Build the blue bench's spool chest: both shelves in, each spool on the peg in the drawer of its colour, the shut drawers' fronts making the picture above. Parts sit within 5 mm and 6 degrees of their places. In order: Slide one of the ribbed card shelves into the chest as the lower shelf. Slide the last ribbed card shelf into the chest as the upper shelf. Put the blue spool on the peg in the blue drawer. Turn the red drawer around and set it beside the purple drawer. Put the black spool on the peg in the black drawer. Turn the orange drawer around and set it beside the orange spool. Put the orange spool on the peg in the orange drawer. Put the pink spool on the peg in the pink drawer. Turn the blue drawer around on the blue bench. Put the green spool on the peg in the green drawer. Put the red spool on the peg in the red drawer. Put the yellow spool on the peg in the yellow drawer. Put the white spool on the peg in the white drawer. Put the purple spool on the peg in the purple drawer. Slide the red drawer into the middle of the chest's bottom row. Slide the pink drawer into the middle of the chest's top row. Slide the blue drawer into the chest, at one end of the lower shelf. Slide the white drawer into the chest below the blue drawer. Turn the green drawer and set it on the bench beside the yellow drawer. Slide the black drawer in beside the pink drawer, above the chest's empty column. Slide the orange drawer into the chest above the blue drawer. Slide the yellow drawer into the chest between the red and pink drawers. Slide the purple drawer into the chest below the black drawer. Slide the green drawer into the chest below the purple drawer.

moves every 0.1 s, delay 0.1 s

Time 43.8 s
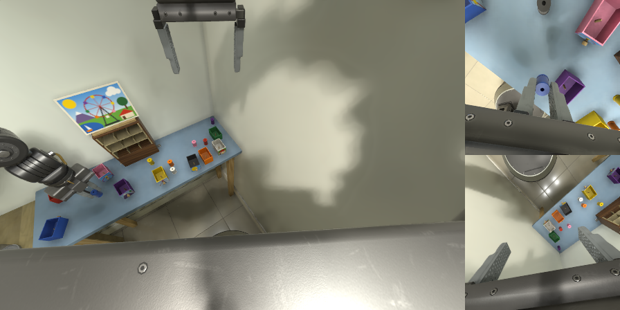C557 R492543332500600500400500495110e545467282 L367646303501600500537500593021e345551253

L458503468500479500500
L458504467500479501500
L460505468500479501500
L462505468500480500500
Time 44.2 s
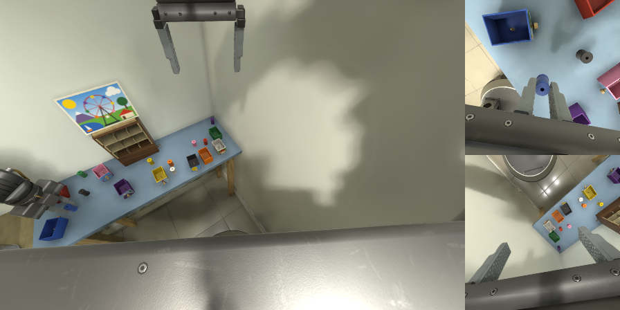C557 R492543332500600500400500495110e546467282 L351648291501600500509500600021e344553239

L465505471500482500500e503507471
L469504474500484501500
L479503482500489501500
L487502489499493500500
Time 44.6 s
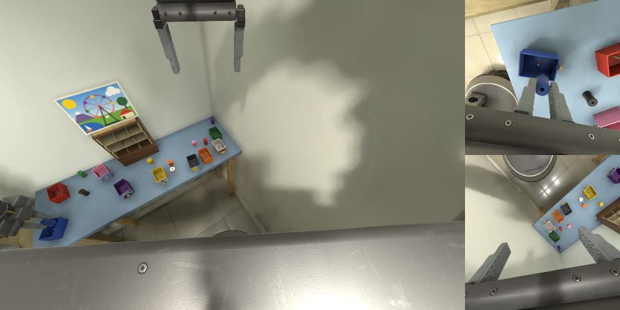C557 R492543332500600500400500495110e546467282 L336650279501600501483499599021e345555225

L494500496
hold
L501499500500500501500
hold
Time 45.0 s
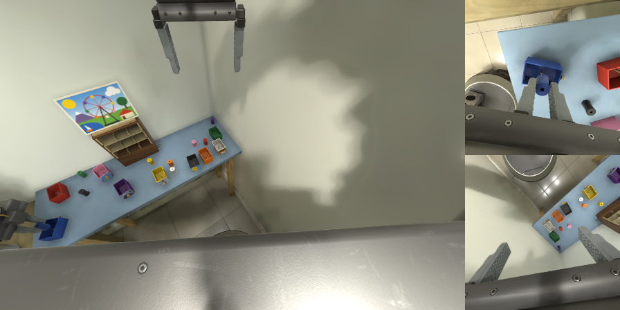C557 R492543332500600500400500495110e545467282 L334650277501600500479500598021e345556223

hold
L500504500
L500508500
L500512499
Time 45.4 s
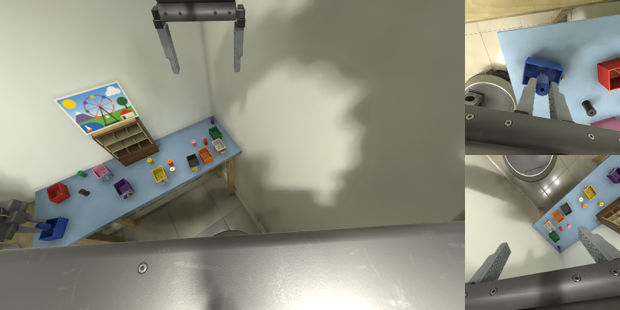C557 R492543332500600500400500495110e545467282 L334651277500600500479500598021e345556224

L500515499
L500515499
L500512500
L500511499
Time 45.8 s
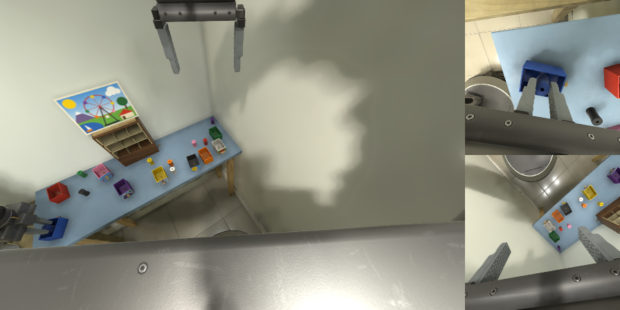C557 R492543332500600500400500495110e545467282 L334657277500600500479500598021e344555226

L500510500
L500508500
L501505500
L501503500
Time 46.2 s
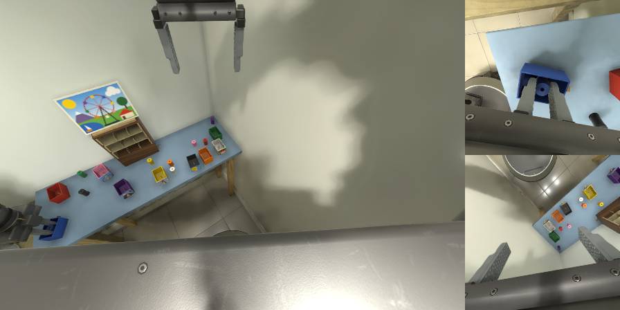C557 R492543332500600500400500495110e545467282 L334661277500600500479500598021e344555229

hold
hold
hold
L500501500500500500507
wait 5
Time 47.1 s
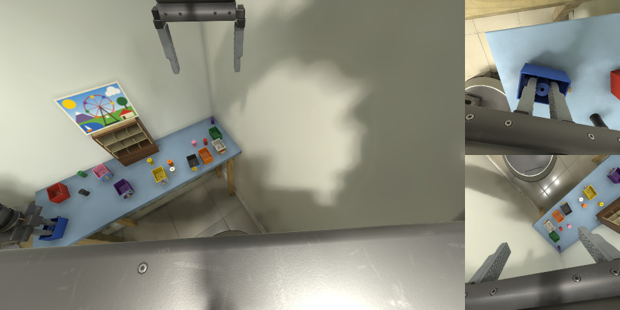C557 R492543332500600500400500495110e545467282 L334662277500600500479500598021e344555229

hold
L500500500
hold
hold
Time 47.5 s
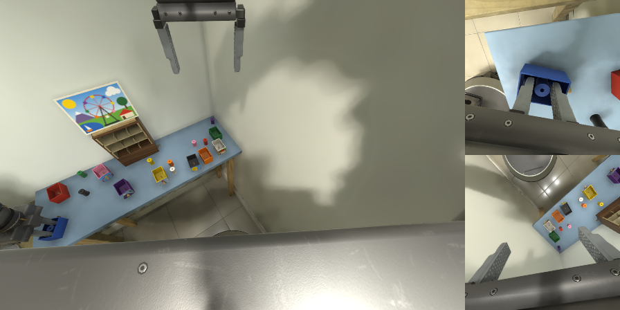C557 R492543332500600500400500495110e545467282 L334662277500600500479500598028e344555229

hold
L500495500
L500490500
L500483501
L499478503500499500508
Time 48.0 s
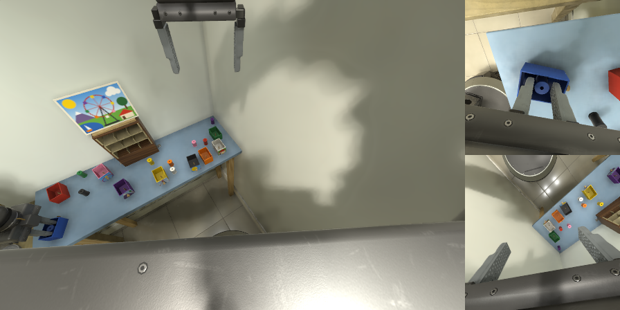C557 R492543332500600500400500495110e545467282 L334659277500600500479500598028e344555227

L495477511500495500500
L491481520500491500523
L485490532500487500500
L480498541500484500519
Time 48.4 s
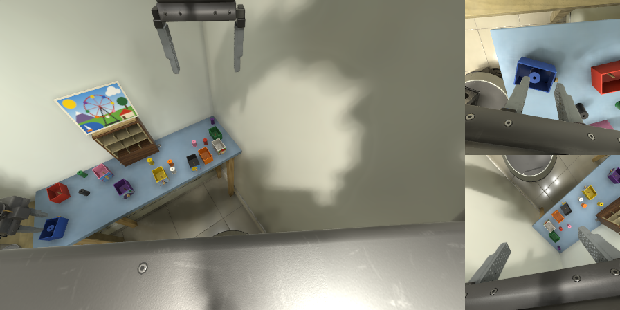C557 R492543332500600500400500495110e545467282 L332651282500600500472500596048e344554229

L477502546500481500500
L477503547500480500513
L479503542500482500500
L482503537500485501504
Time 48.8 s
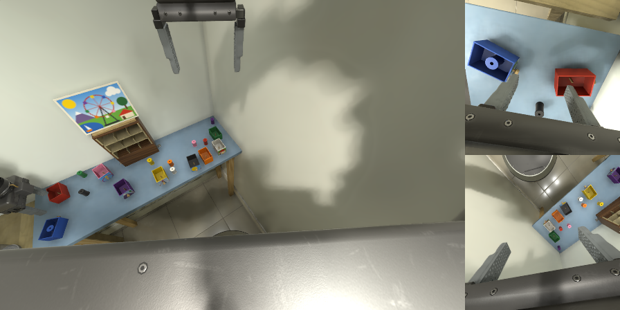C557 R492543332500600500400500495110e545467282 L323651300501600500448500585079e345553251

L487502526500489501500
L493501516500493500500
L496500507
hold
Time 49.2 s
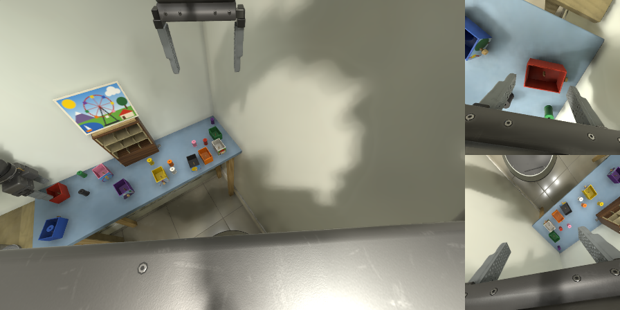C557 R492543332500600500400500495110e545467282 L317652312501600500434501575083e349555267

L500499499501500501500
hold
hold
L500505500
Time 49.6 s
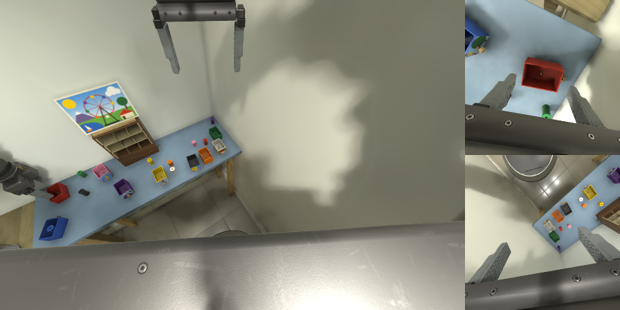C557 R492543332500600500400500495110e545467282 L317652313500600501433499574083e349555267

L500510499499500500500
L500515499
L500518499
L500515499500500501500
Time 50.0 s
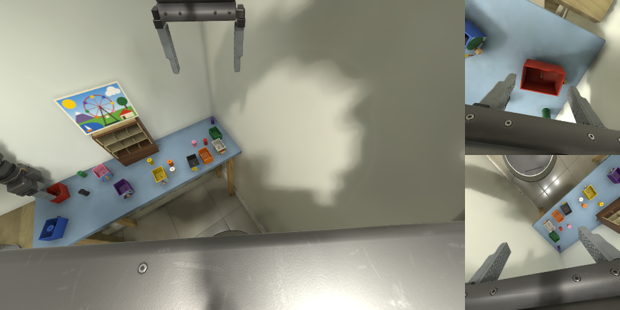C557 R492543332500600500400500495110e545467282 L317657313500600500433500574083e350558270

L500509500500500501484
L501505500
hold
hold
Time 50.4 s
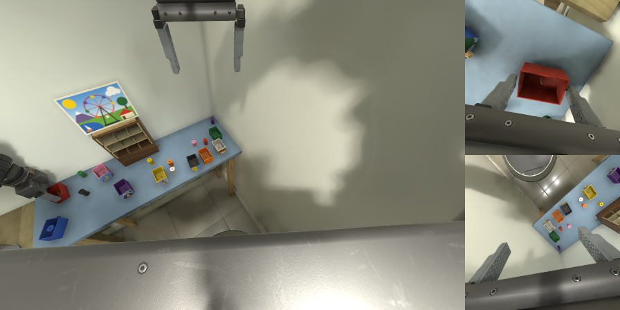C557 R492543332500600500400500495110e545467282 L317661312499600500433500574073e350559270

L500500500
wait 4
L500496500
L501492500500501500500
L504488500500506500500
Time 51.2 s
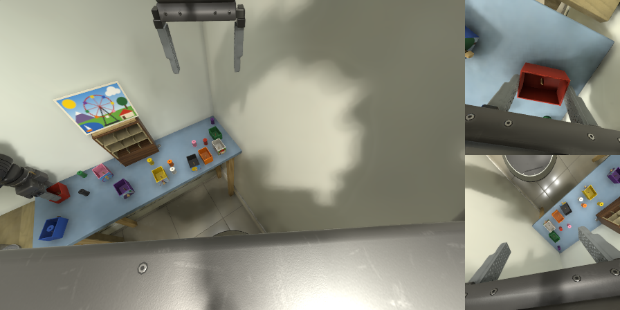C557 R492543332500600500400500495110e545467282 L317660312499600500433500574069e350559270

L507485500500511500500
L511486499500518500500
L515489499500525500500
L518492499500530500500
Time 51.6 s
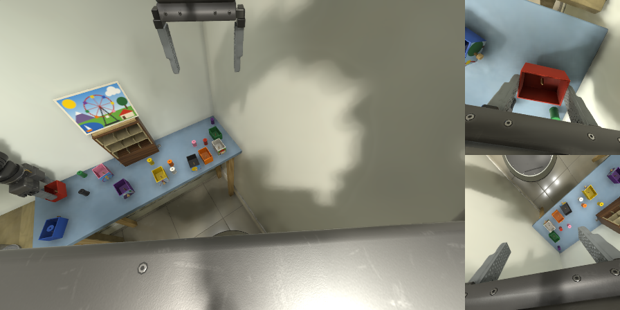C557 R492543332500600500400500495110e545467282 L319655312499600500446500584069e348555266

L520494499500531499500
L520495499500531499500
L520495499500532500500e497492493
L520494499500532500500e498493493
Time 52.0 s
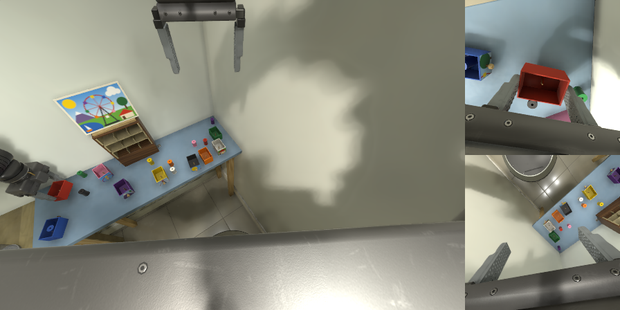C557 R492543332500600500400500495110e545467282 L329652312500600500495500600069e347552261

L519494499500532500500e499499492
L520495498500533500500
L520495499500532499500
L519495499500532499500
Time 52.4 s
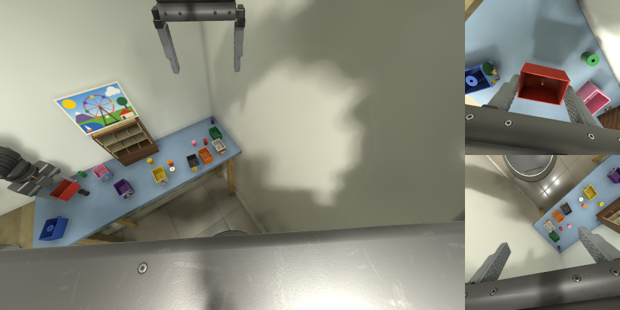C557 R492543332500600500400500495110e545467282 L336650311499600500537500593069e346552258

L520495499499533500500
L520495499500532500500
L520494500500532500500
L519494499500532500500
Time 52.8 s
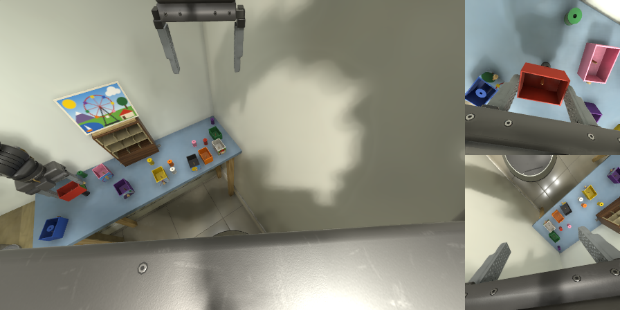C557 R492543332500600500400500495110e545467282 L344648311500600500576500565069e346551256

L520495499500532499500
L519497499500532499500
L519499499499532500500
L519503498499532500500e501497505
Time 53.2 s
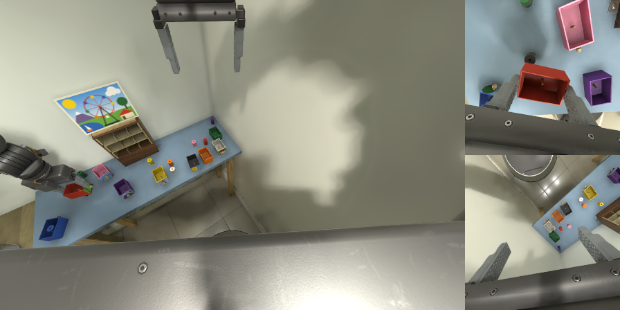C557 R492543332500600500400500495110e545467282 L353646310500600501598500522069e345551256

L518506498500532500500e500497505
L517508499500532500500
L517509499500532500500
L518510499500532499500
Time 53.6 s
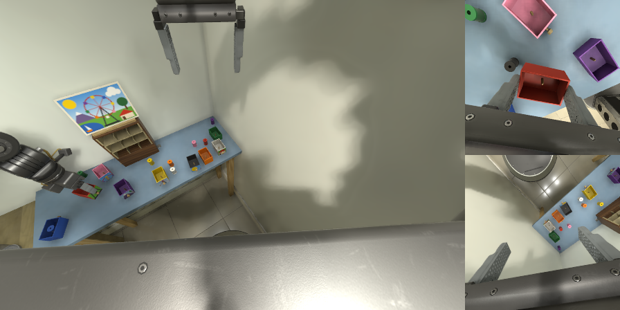C557 R492543332500600500400500495110e545467282 L360648310500600500596500474069e346550259

L517510499500532499500
L517511499500531500500
L516511500500529500500
L512512500500522500500
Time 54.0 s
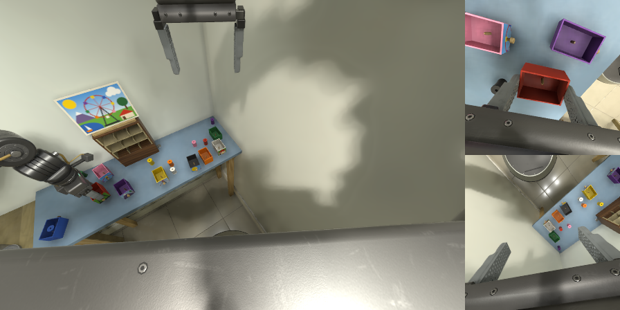C557 R492543332500600500400500495110e545467282 L368653309500600500573500432069e347551262

L509513500500516500500
L505511499500509500500
L501507499
hold
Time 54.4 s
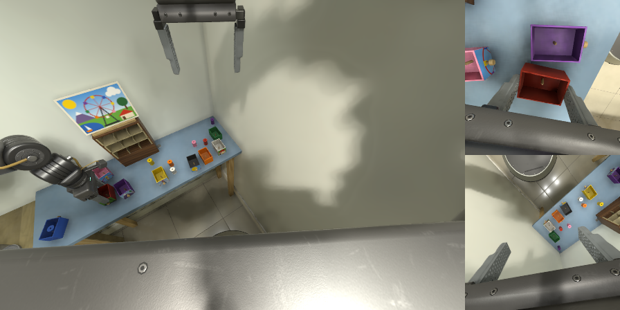C557 R492543332500600500400500495110e545467282 L372658309500600500553500415069e348553266

L500500500500500500500
hold
hold
L501502500
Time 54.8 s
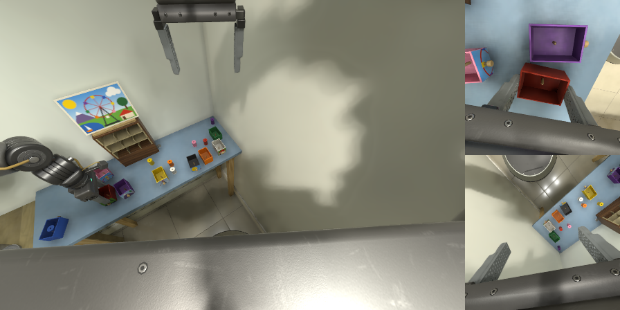C557 R492543332500600500400500495110e545467282 L372659309500600499553500415069e348553266

L502504500
L502505500
L501504500
hold
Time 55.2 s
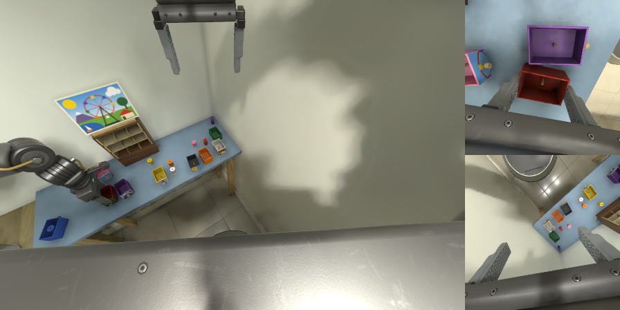C557 R492543332500600500400500495110e545467282 L372661309500600499553500415069e349554267

hold
hold
L500500500500500500514
hold
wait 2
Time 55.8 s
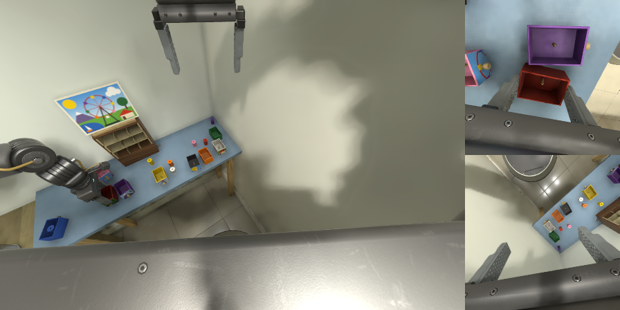C557 R492543332500600500400500495110e545467282 L372661309500600500553500415077e349554267

hold
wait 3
L501496500
L500492500500500500495
L496484500500498500500
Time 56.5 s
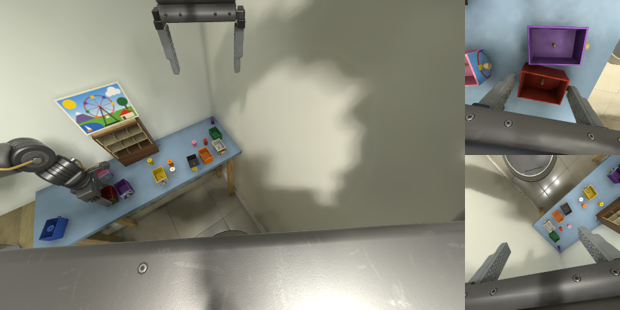C557 R492543332500600500400500495110e545467282 L372660309500600500553500415083e349554267

L490479500500494500483
L481478503500489500500
L470481504500484500484
L461488505500481500500
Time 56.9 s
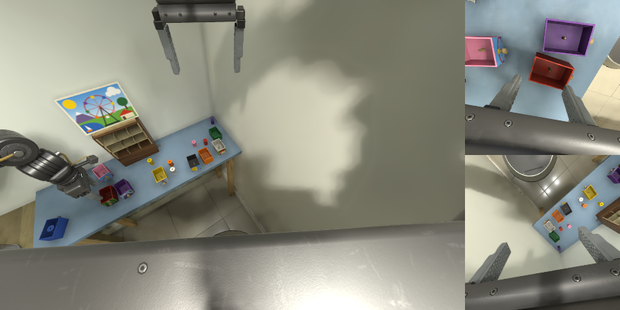C557 R492543332500600500400500495110e545467282 L364651310500600500566500425052e346551261

L457496506500479500486
L459503505500479500500
L465507504500482501496
L476507503500488501500
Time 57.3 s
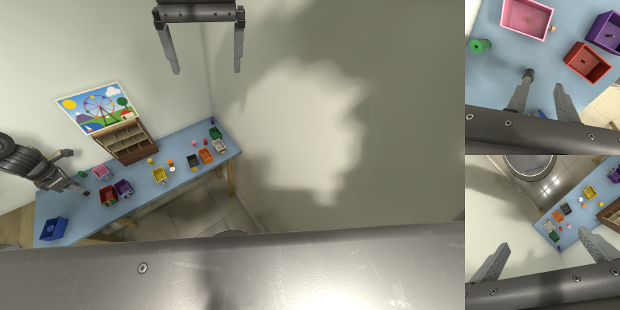C557 R492543332500600500400500495110e546467282 L347651312500600500585499447034e346552260

L486505502500493501500
L494503501
L498501500500499500500
L500500500
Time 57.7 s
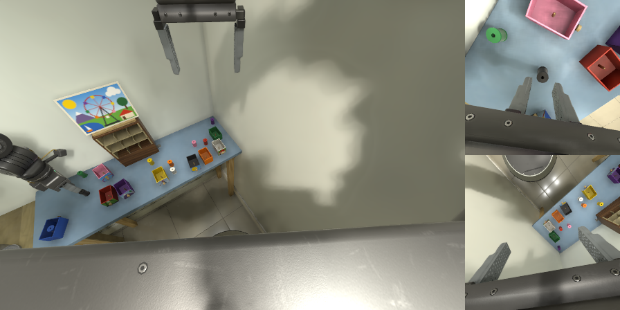C557 R492543332500600500400500495110e545467282 L343653313500600499588500453034e347553261

hold
hold
hold
L500505500
L500511500
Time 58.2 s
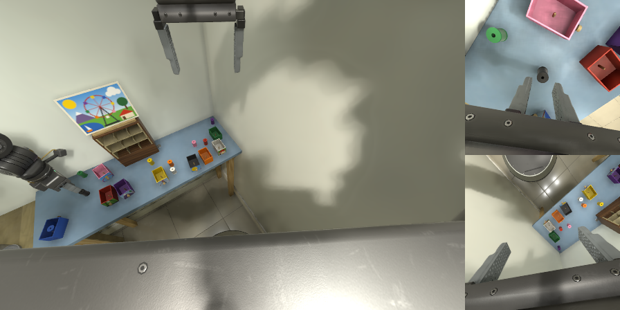C557 R492543332500600500400500495110e545467282 L343653313500600500588500453034e347553261

L501518500501500500500
L501521500
L500518499
L500511500500500500485
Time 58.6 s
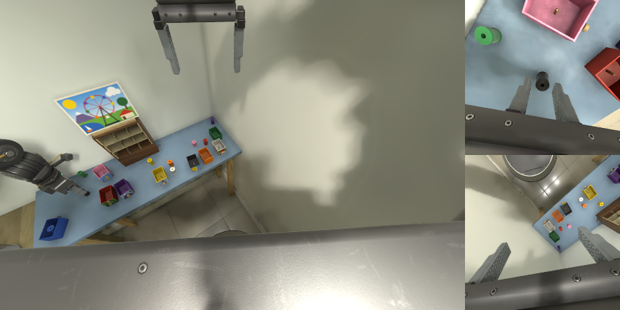C557 R492543332500600500400500495110e545467282 L343661313500600500588500453034e347555263

L501505500
L501502500
hold
hold
